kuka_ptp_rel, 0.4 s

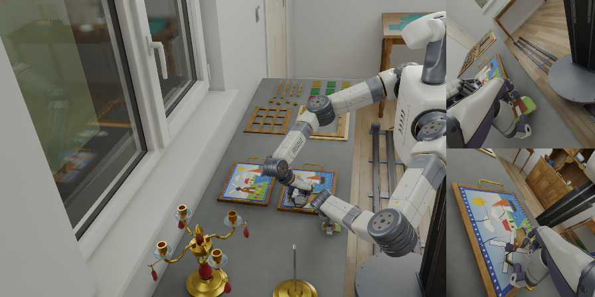R joints 72 -5 -100 52 101 -104 -148, 472 17 25, 0 0 -100, -89 -45 0, 28, tips 17 18 108, 16 77 108, 7 45 63, -10 42 56, -22 42 51. L joints 57 57 -93 114 93 -46 -59, 355 146 4, 0 0 -100, 22 98 0, 25, tips 16 -19 107, 17 -73 108, 6 -45 63, -10 -42 56, -22 -42 50. Torso joints 664. Base. Camera 473 1370 1126, 17 -83 -53, -98 -15 -9

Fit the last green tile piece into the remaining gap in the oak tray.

R: PTP_REL {A1 -0.24, A2 -0.54, A3 -0.55, A4 -0.30, A5 -0.67, A6 0.14, A7 0.70}
R: GRIP(13.5)
L: GRIP(10.0)
